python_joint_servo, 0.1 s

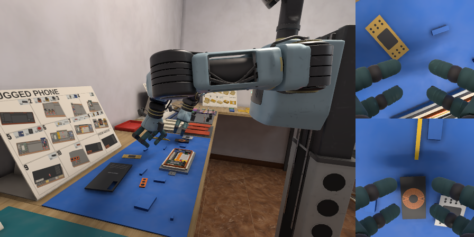R joints 93 66 -115 126 -117 63 -29, 426 -235 39, 26 3 -96, 11 -99 0, 35, tips 19 -26 110, 19 25 110, -19 26 110, -19 -26 110. L joints 84 21 -99 93 -109 68 -40, 500 2 49, 23 -13 -96, -46 -89 1, 28, tips 19 22 109, 19 -22 109, -19 -22 109, -19 22 109. Torso joints 655. Base. Camera 238 708 326, 20 -96 -21, -97 -21 6
right.servo_j([1.621, 1.159, -2.005, 2.194, -2.035, 1.105, -0.514])
right.gripper.move(0.035)
right.move_thumb(0.019, -0.026, 0.110)
right.move_index(0.019, 0.025, 0.110)
right.move_middle(-0.019, 0.026, 0.110)
right.move_ring(-0.019, -0.026, 0.110)
left.servo_j([1.458, 0.363, -1.736, 1.625, -1.896, 1.187, -0.702])
left.gripper.move(0.028)
left.move_thumb(0.019, 0.022, 0.109)
left.move_index(0.019, -0.022, 0.109)
left.move_middle(-0.019, -0.022, 0.109)
left.move_ring(-0.019, 0.022, 0.109)
torso.move(0.655)
base.move(0.000, 0.000, 0.000)

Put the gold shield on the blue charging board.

right.move_index(0.019, 0.026, 0.110)
right.move_middle(-0.019, 0.025, 0.110)
right.move_ring(-0.019, -0.026, 0.111)
left.servo_j([1.433, 0.237, -1.714, 1.344, -1.917, 1.255, -0.385])
left.move_index(0.019, -0.021, 0.109)
